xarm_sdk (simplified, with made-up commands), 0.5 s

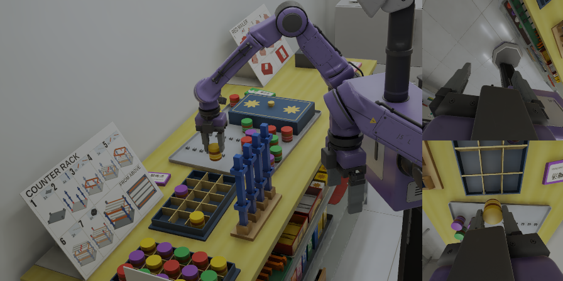R 489 -357 133, -1 -1 -100, 87 -49 0, 42. L 332 302 347, 0 0 -100, -1 -100 0, 94. Base. Camera 739 1169 1035, -14 -86 -49, -97 21 -11
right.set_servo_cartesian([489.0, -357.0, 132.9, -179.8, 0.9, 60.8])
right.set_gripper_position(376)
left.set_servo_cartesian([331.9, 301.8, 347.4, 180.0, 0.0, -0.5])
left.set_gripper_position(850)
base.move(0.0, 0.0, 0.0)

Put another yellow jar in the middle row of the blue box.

right.set_servo_cartesian([548.2, -281.2, 104.0, -179.9, 0.4, 60.4])
right.set_gripper_position(287)
left.set_servo_cartesian([332.2, 301.8, 347.3, 179.9, 0.0, -0.5])
